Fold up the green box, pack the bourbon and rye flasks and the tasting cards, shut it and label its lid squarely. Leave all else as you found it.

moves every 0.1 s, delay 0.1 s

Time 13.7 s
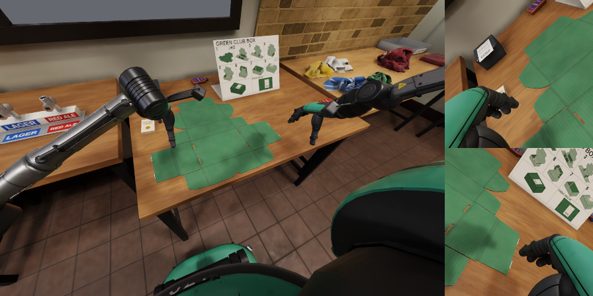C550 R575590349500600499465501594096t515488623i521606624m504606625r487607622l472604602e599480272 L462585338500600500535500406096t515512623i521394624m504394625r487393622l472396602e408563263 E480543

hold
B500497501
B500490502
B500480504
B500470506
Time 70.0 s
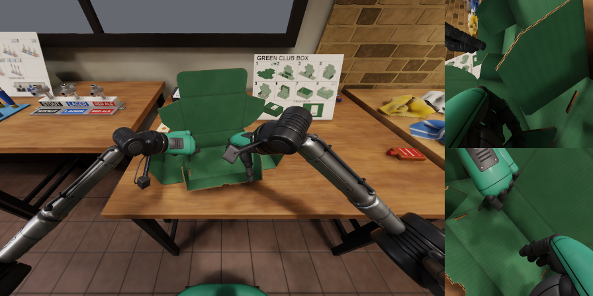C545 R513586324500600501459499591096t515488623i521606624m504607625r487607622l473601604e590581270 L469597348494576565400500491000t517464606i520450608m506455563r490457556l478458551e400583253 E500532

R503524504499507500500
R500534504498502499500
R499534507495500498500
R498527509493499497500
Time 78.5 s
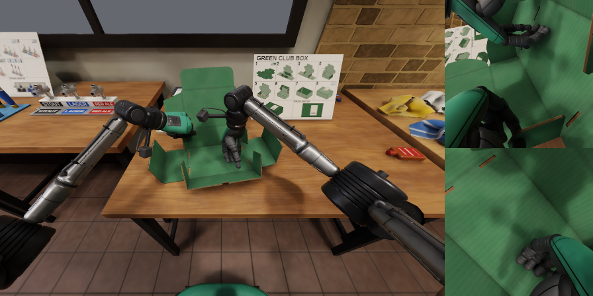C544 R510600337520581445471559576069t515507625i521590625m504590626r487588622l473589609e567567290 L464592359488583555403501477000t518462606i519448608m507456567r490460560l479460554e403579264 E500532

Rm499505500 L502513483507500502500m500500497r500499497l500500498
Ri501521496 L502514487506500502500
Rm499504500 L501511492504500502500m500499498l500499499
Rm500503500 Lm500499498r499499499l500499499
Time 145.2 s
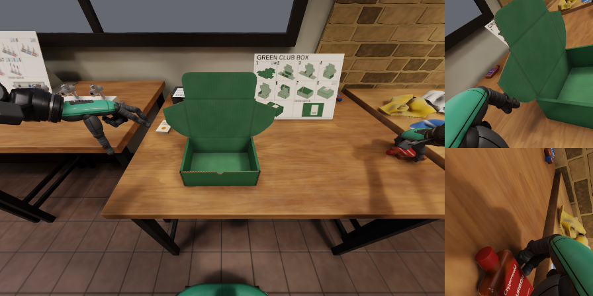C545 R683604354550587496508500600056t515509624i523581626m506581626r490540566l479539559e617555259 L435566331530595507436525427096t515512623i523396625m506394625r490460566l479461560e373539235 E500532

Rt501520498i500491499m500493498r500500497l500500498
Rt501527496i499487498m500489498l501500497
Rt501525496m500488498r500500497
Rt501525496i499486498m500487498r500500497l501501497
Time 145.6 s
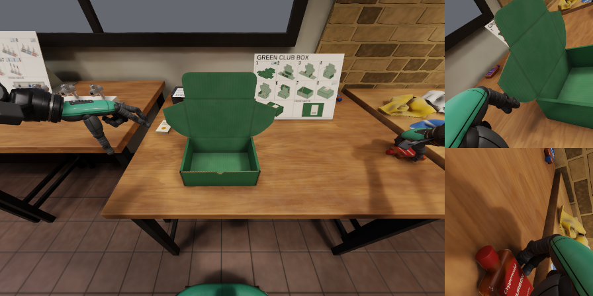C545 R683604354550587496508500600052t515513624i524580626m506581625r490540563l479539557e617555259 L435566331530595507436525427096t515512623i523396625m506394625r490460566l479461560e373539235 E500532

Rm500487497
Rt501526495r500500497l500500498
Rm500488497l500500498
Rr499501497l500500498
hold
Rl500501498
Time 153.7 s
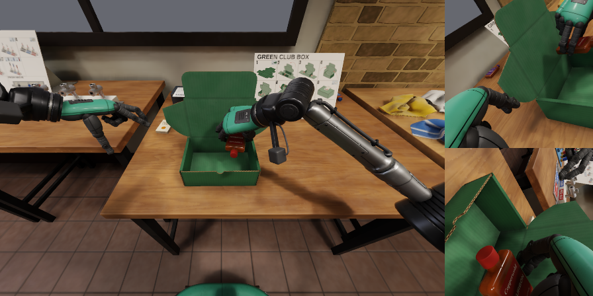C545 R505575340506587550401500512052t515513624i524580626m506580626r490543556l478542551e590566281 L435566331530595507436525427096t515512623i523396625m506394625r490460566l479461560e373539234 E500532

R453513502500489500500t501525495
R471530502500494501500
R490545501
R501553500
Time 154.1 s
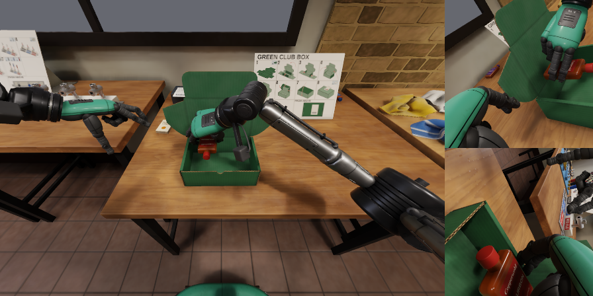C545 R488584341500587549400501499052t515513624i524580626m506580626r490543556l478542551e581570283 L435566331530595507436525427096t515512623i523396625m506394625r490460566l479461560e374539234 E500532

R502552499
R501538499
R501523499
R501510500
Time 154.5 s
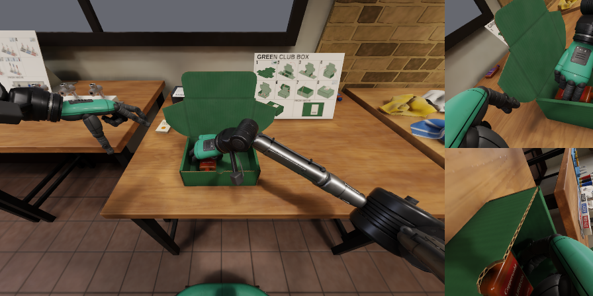C545 R488603341500587550400500499052t515513624i524580626m506580626r490543556l478542551e582576278 L435566331530595507436525427096t515512623i523396625m506394625r490460566l479461560e373539234 E500532

hold
hold
hold
hold
hold
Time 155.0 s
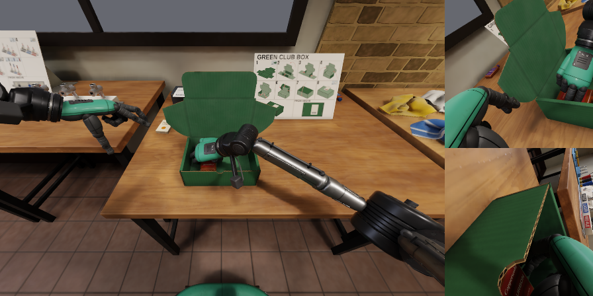C545 R488604341499587550400500499052t515512624i523580625m506580626r490543556l478542551e582577278 L435566331530595507436525427096t515512623i523396625m506394625r490460566l479461560e373539235 E500532

hold
hold
hold
hold
hold
hold
hold
hold
hold
hold
hold
hold
hold
hold
hold
hold
hold
hold
hold
hold
hold
hold
hold
Rt501526495m500489498
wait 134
Rt502526496i499486498m500490499
hold
hold
hold
hold
hold
hold
hold
hold
hold
hold
hold
hold
hold
hold
hold
hold
hold
R500500500500500500500
hold
hold
hold
R500499500500500500500
hold
hold
hold
R500500500t502522497i499488498m500491499
Rt501509499i500495499m500496499
Rt500499500i500501500m500501500
Rt500499500i500501500
Rt500499500i500502500m500502500
Rt500499500i500502500m500502500
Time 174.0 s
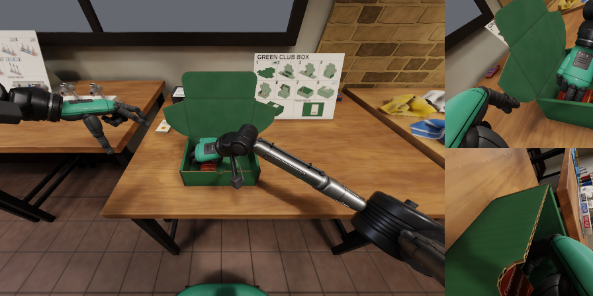C545 R488604341499586550400499499058t515510624i524582625m506583626r490543556l478542551e583577278 L435566331530595507436525427096t515512623i523396625m506394625r490460566l479461560e373539234 E500532

Rt500496500i500504500m500505500r500500501
Rt500491500i500509500m500509500r500498503l500500503
Rt500488500i500513500m500513499r500498506l501498505
Rt500487500i500512500m500513499r500499504l501497504
Ri500509500m500511499l501498504
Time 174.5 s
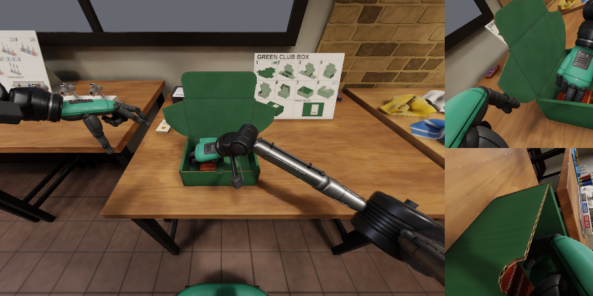C545 R488604341499586550400499499084t515497625i524596626m506596626r490541561l479540556e583577278 L435566331530595507436525427096t515512623i523396625m506394625r490460566l479461560e373539234 E500532

Ri500504500m500508500r500500502
Rm500505499
Rr500500502l500500502
R500498499r500500502
R500482499500500499500m501500500r500500502
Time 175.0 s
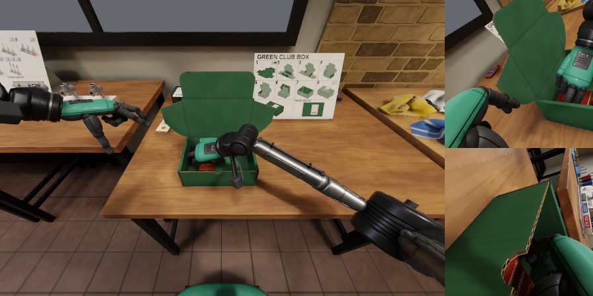C545 R488604341499586550400499499094t515493624i524600626m506603625r490541563l479539558e583577278 L435566331530595507436525427096t515512623i523396625m506394625r490460566l479461560e373539234 E500532

R501461500r500500502
R501448500m500498501
R504447500m499497501
R521459499500503500500
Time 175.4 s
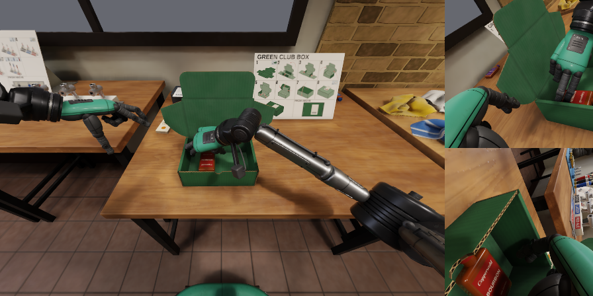C545 R488587341500586550400500499093t515493625i524600626m507602625r490541566l479539559e582570283 L435566331530595507436525427096t515512623i523396625m506394625r490460566l479461560e373539234 E500532

R543477498499507500500m500499500
R558492497500509501500
R563500497500510501500
R563504496500510500500
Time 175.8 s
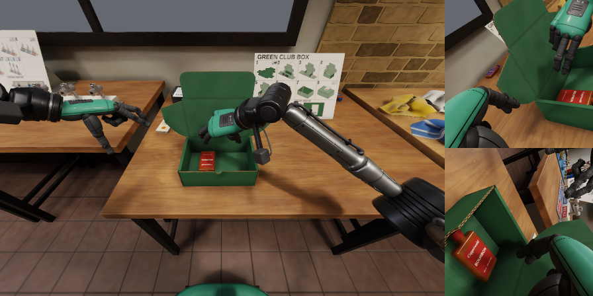C545 R507578340504586550400499509092t515493625i524600626m506601626r490541566l479539559e598567275 L435566331530595507436525427096t515512623i523396625m506394625r490460566l479461560e373539234 E500532

R563505496500510500500
R563505497500510500500
R563505497500510500500
R563505497500510500500
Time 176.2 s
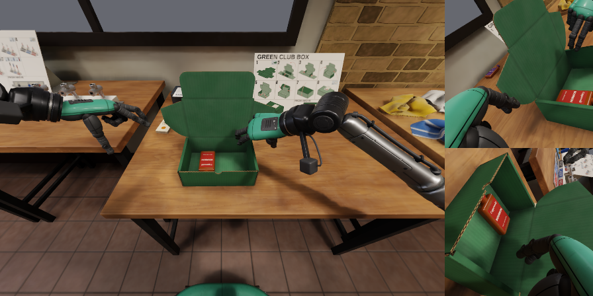C545 R534580339511586550403499524092t515493625i524600626m506601625r490541566l479539559e616562258 L435566331530595507436525427096t515512623i523396625m506394625r490460566l479461560e373539234 E500532

R564505497500510500500
R564504496500510500500e527456457
R562504496500510500500e521450460
R542502498500507500500e511465474
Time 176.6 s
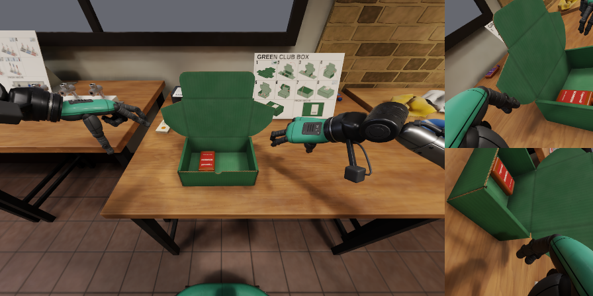C545 R562582337518586548407498537092t515493625i524600626m506601625r490541566l479539559e627544239 L435566331530595507436525427096t515512623i523396625m506394625r490460566l479461560e373539234 E500532

R517500499e503485491
hold
hold
hold
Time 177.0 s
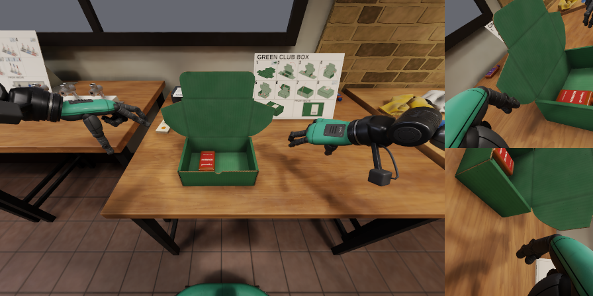C545 R569583337519586547409498541092t515493625i524600626m506601625r490541566l479539559e628540236 L435566331530595507436525427096t515512623i523396625m506394625r490460566l479461560e373539235 E500532

R500500500
hold
hold
hold
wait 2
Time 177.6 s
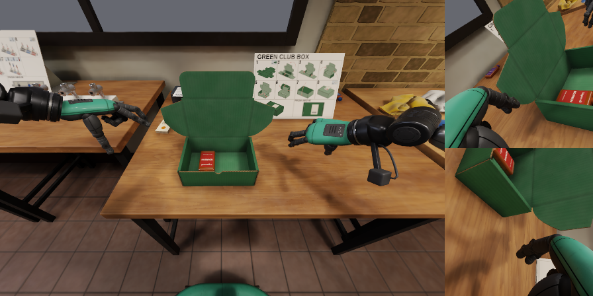C545 R569583337520586547409498541092t515493625i524600626m506601625r490541566l479539559e628541236 L435566331530595507436525427096t515512623i523396625m506394625r490460566l479461560e373539234 E500532

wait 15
B500497502
B500491507
B501483513
B502476519
B502470524
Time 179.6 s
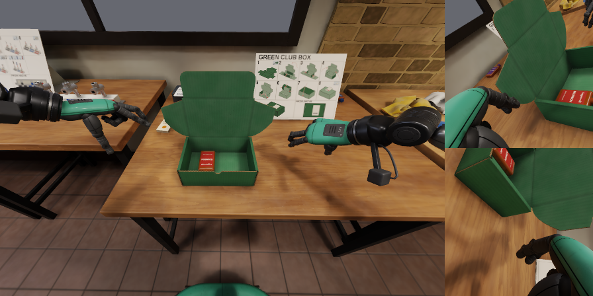C545 R569582337520586547409498541092t515493625i524600626m506601625r490541566l479539559e630541238 L435566331530595507436526427096t515512623i523396625m506394625r490460566l479461560e375539234 E500532

B502463528
B503457533
B503452538
B504448541
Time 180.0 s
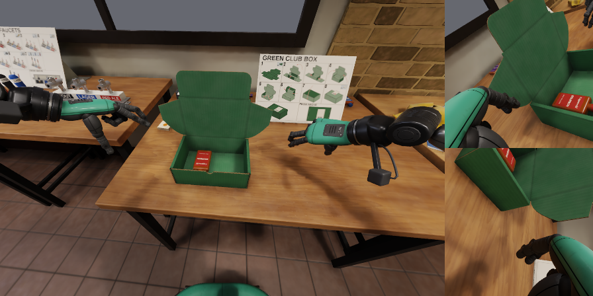C545 R569582337520586547409498541092t515493625i524600626m506601625r490541566l479539559e631541239 L435566331530595507436525427096t515512623i523396625m506394625r490460566l479461560e376539233 E500532

B504443544
B505440547
B505437550
B506435551
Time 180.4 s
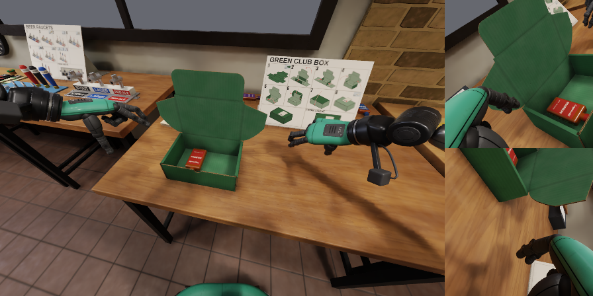C545 R569583337520586547409498541092t515493625i524600626m506601625r490541566l479539559e629541237 L435566331530595507436525427096t515512623i523396625m506394625r490460566l479461560e373539235 E500532

B506433552
B506433553
B506433553
B505434551
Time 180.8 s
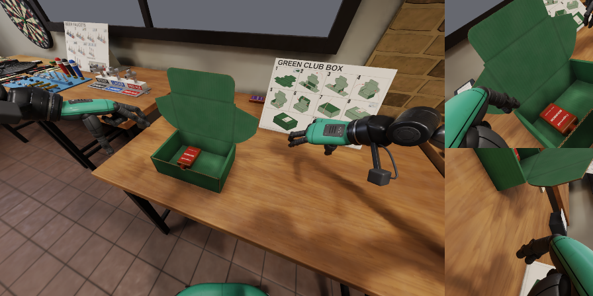C545 R569583337520586547409498541092t515493625i524600626m506601625r490541566l479539559e631541239 L435566331530595507436525427096t515512623i523396625m506394625r490460566l479461560e376539232 E500532

B505436550
B505439548
B505442546
B504446542
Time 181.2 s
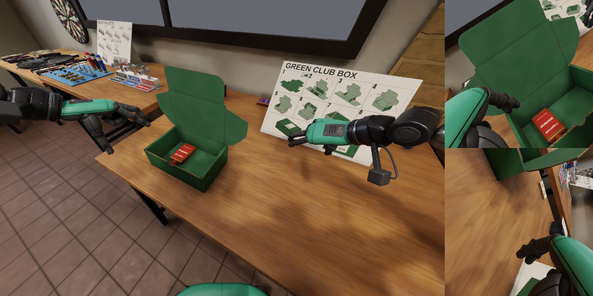C545 R569583337519586547409498541092t515493625i524600626m506601625r490541566l479539559e631541239 L435566331530595507436525427096t515512623i523396625m506394625r490460566l479461560e376539233 E500532

B503451539
B503456535
B503461530
B502467525
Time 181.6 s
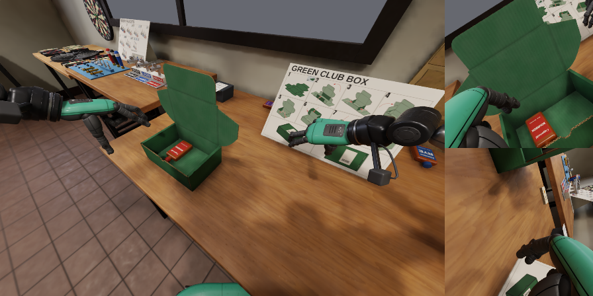C545 R569583337519586547409498541092t515493625i524600626m506601625r490541566l479539559e628541237 L435566331530595507436525427096t515512623i523396625m506394625r490460566l479461560e373539235 E500532

B501474520
B501482515
B501489509
B500495504
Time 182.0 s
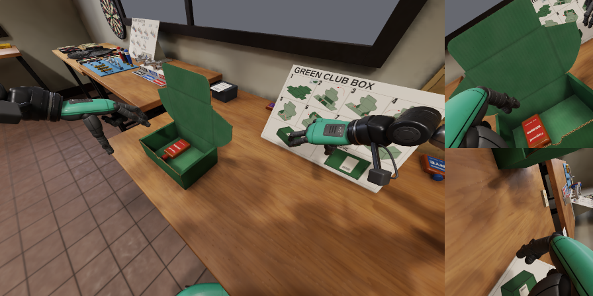C545 R569583337519586547409498541092t515493625i524600626m506601625r490541566l479539559e628541237 L435566331530595507436525427096t515512623i523396625m506394625r490460566l479461560e373539234 E500532

hold
hold
hold
hold
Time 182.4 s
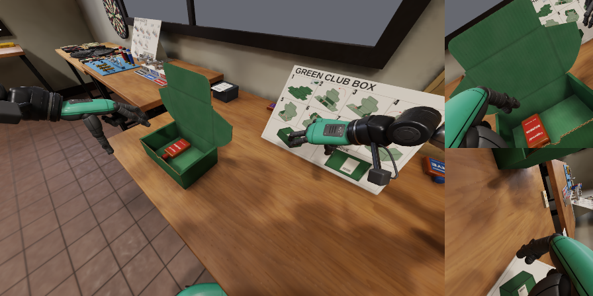C545 R569583337520586547409498541092t515493625i524600626m506601625r490541566l479539559e628541236 L435566331530595507436525427096t515512623i523396625m506394625r490460566l479461560e373539234 E500532

hold
hold
E490499
E466495
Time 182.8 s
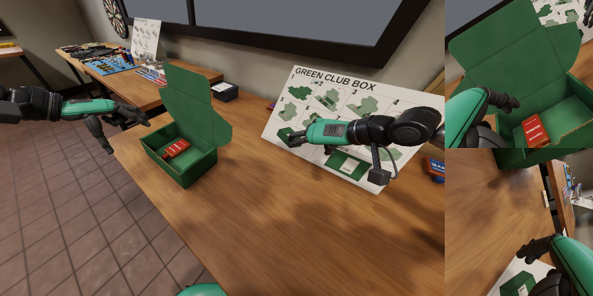C545 R569583337520586547409498541092t515493625i524600626m506601625r490541566l479539559e628541237 L435566331530595507436525427096t515512623i523396625m506394625r490460566l479461560e373539234 E500532

E432489
E401484
E382481
E382481
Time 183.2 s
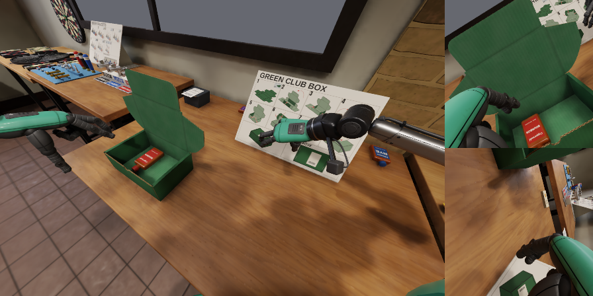C542 R536584351506586550401498514092t515493625i524600626m506601625r490541566l479539559e621542271 L409567307527595515459525412096t515512623i523396625m506394625r490460566l479461560e377540198 E483530

E401484
E435490
hold
hold
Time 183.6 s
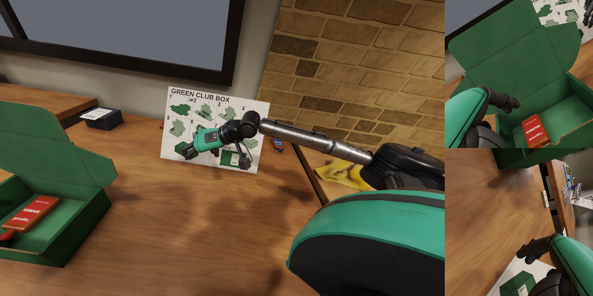C535 R487586355486586549403498475092t515493625i524600626m506601625r490541566l479539559e596544314 L386569266519595524496525403096t515512623i523396625m506394625r490460566l479461560e399542152 E460526

hold
hold
hold
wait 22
R524496506500505500500
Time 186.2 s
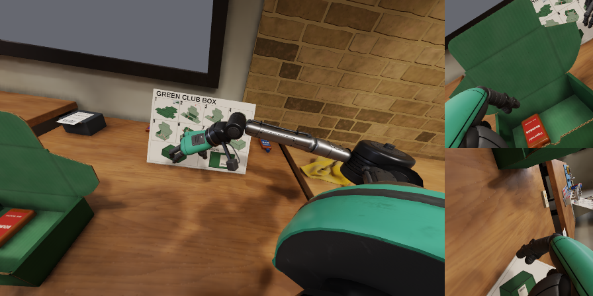C535 R484586354484586548404498472092t515493625i524600626m506601625r490541566l479539559e594544316 L386569263518595525498525403096t515512623i523396625m506394625r490460566l479461560e401542149 E459526

R548492511500510501500
R559489512500512501500e523420460
R559489513500512500500
R558489514500512500500
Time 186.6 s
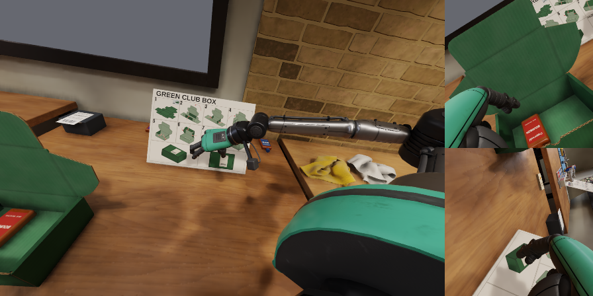C535 R503583359490586550401497486092t515493625i524600626m506601625r490541566l479539559e601520306 L386569263518595525498525403096t515512623i523396625m506394625r490460566l479461560e401542150 E459526

R557491514499512500500
R557491513499512500500
R558490513500512500500
R558490514500513500500
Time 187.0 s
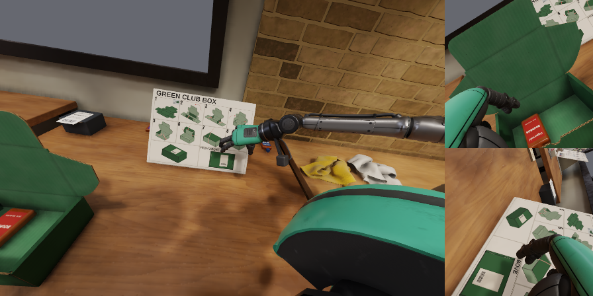C535 R531578366500586551400496506092t515493625i524600626m506601625r490541566l479539559e610509285 L386569263518595525498525403096t515512623i523396625m506394625r490460566l479461560e401542149 E459526

R557492515499512500500
R555494519499511500500
R553497524500511500500
R549501532500510500500
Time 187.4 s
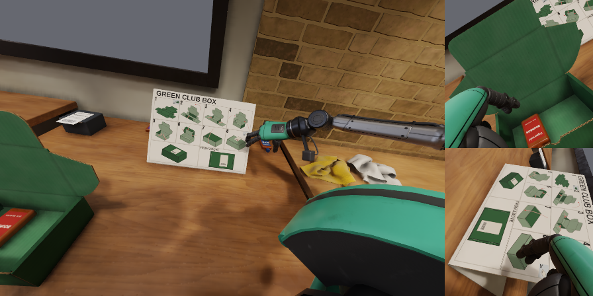C535 R552575373507586550402495521092t515493625i524600626m506601625r490541566l479539559e613512277 L386569263518595525498525403096t515512623i523396625m506394625r490460566l479461560e401542149 E459526

R543505539500508500500e500511516
R535511545500507500500
R528515550500505499500
R519518553
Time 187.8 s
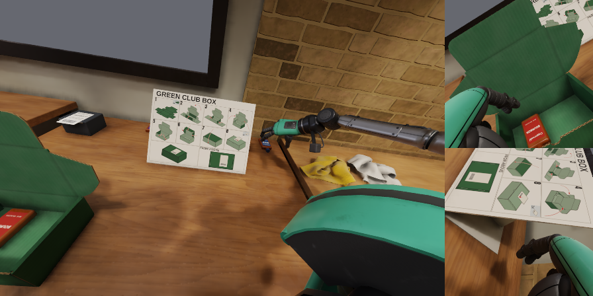C535 R571579393512587548406495533092t515493625i524600626m506601625r490541566l479539559e613520287 L385569263518595525498525403096t515512623i523396625m506394625r490460566l479461560e401542149 E459526

R513521555500501499500
R509522555
R507522555
R506519550
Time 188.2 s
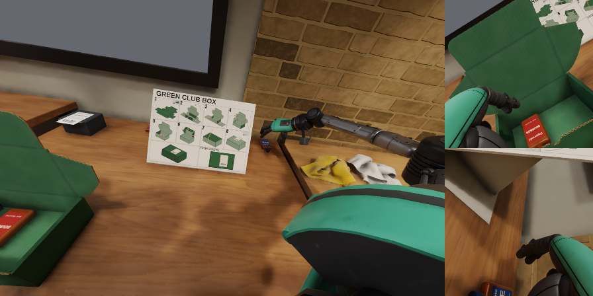C535 R577588416513587547406495534092t515493625i524600626m506601625r490541566l479539559e604533307 L386569263518595525498525403096t515512623i523396625m506394625r490460566l479461560e401542149 E459526

R505517543
R504514535
R501508519
R499502506
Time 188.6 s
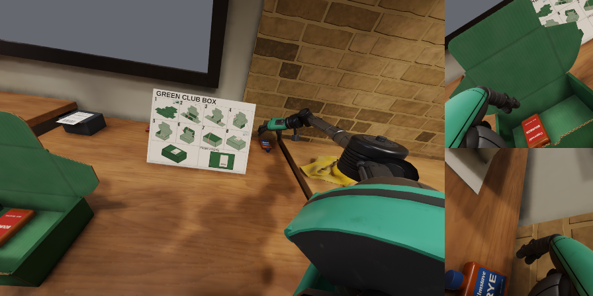C535 R579594430513587547406495534092t515493625i524600626m506601625r490541566l479539559e591541319 L386569263518595525498525403096t515512623i523396625m506394625r490460566l479461560e401542149 E459526

hold
R500500500501500500500
hold
hold
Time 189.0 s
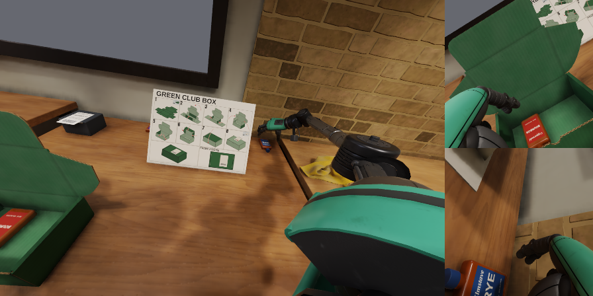C535 R579594431513587548406495534092t515493625i524600626m506601625r490541566l479539559e589542320 L385569263518595525498525403096t515512623i523396625m506394625r490460566l479461560e401542149 E459526

hold
R498517497t500503500i500498500
R496533495500499500500t501509502i500496501m500495500r500500499l500500499
R497535496t500501500i500499500m500498500r500499500l501500500
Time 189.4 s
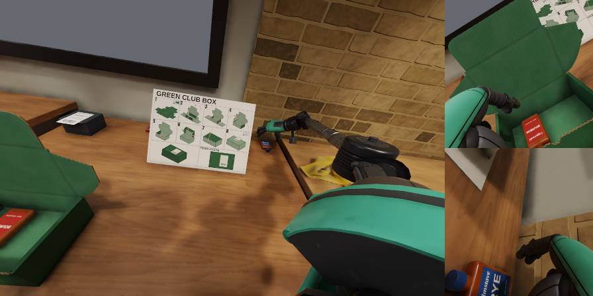C535 R578601430513587548406495533087t515497625i524598626m506599625r490541566l479539559e589544320 L386569263518595525498525403096t515512623i523396625m506394625r490460566l479461560e401542149 E459526

R499524499t500504500i500498500m500498500
R500512500t500517501i499491501m500492500r500500498l500500498
Rt500499500i500501500m500499500r500501500l500500501
Rt501493499i500503499m500502500r500500501l500500501
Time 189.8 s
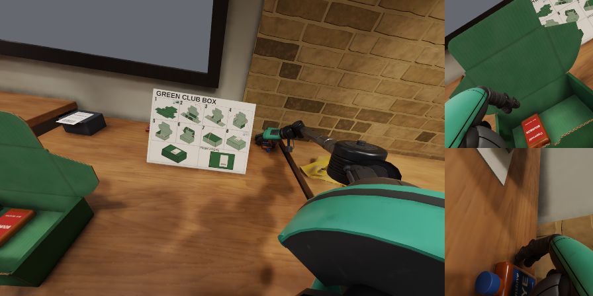C535 R578608429513587549406495533072t514506626i523592627m506593625r490540565l479539558e587547321 L386569263518595525498525403096t515512623i523396625m506394625r490460566l479461560e401542149 E459526

Rt501489498
Rt500496499
Rt500501500i500497500m500496500
Rt500504500i500495500
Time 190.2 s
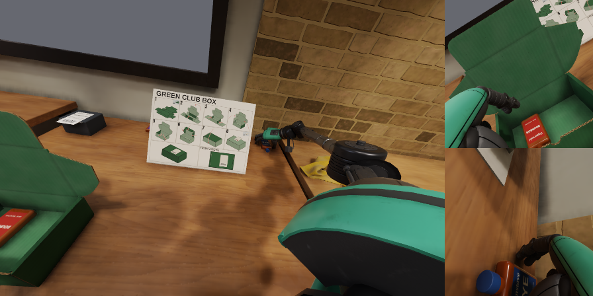C535 R577608429513587548406495533085t515496625i524596625m506596625r490540566l479539560e587547321 L386569263518595525498525403096t515512623i523396625m506394625r490460566l479461560e401542149 E459526

Ri500495500m500495500
Rt500503500i500495500m500495500
Rt500503500i500495500m500495500
Rt500503500i500495500m500495500
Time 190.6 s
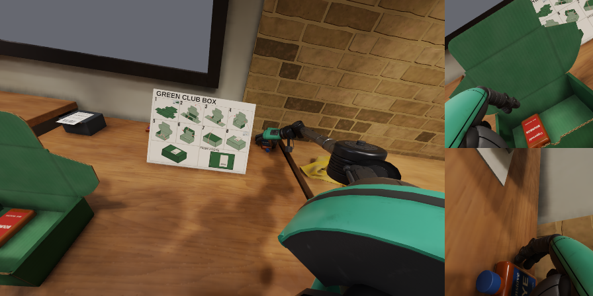C535 R577608429513587548406495533074t515500625i523589625m506589626r490540566l479539560e587547321 L386569263518595525498525403096t515512623i523396625m506394625r490460566l479461560e401542149 E459526

Rt500503500i500495500m500495500
Rt500503500i500495500m500495500
Rt500503500i500495500m500495500
Rt500503500i500495500m500495500
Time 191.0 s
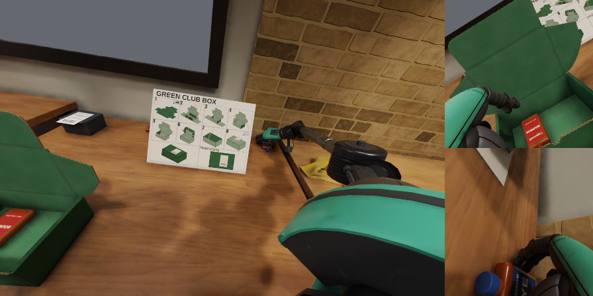C535 R577608429513587548406495533065t515504625i523584625m506584626r490540566l479539560e587547321 L386569263518595525498525403096t515512623i523396625m506394625r490460566l479461560e401542149 E459526

Rt500498500i500495500m500499500
Ri500495500
Ri501495500
Rt500498500i501495500
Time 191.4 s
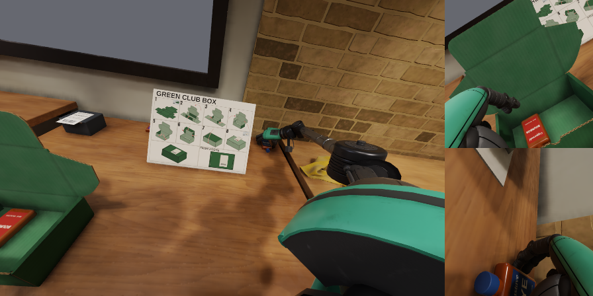C535 R577608430512587549406495533063t515503625i523578625m506583626r490540566l479539560e587547321 L386569263518595525498525403096t515512623i523396625m506394625r490460566l479461560e401542149 E459526

Ri500495500
Ri500495500m500501500
Rt500498500i500495500
Ri500495500
Ri500499500m500499500
Rt501510501i500495499m500494499r500501499l500500499
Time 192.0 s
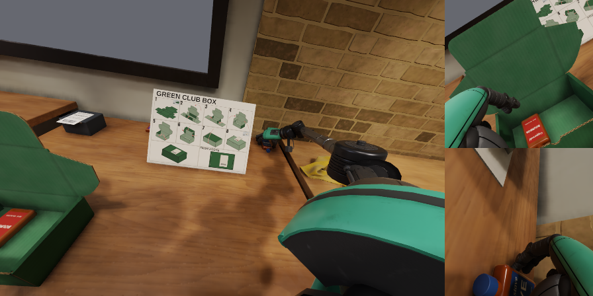C535 R577608430512587549406495533064t515499625i523574626m506584626r490540566l479539560e587547321 L386569263518595525498525403096t515512623i523396625m506394625r490460566l479461560e401542149 E459526

Rt501520500i499491498m500490498r500500497l500500497
Rt501525499i499488497m500489497l501500497
Ri499487497r500500497
Rt500522498i499484496m500488497r500500497l501501498
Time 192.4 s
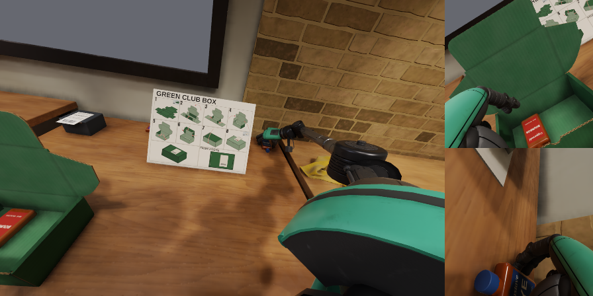C535 R577608429512587549406495533056t516506625i523574625m507580625r490540563l479539556e587547321 L386569263518595525498525403096t515512623i523396625m506394625r490460566l479461560e401542149 E459526

Rr500500497l500500498
Ri499484497m499489498r500500497l500500498
Rr500500497l500500498
hold
Rr500501498l500501498
hold
hold
Rr499501499l500501499
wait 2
Rr500501499
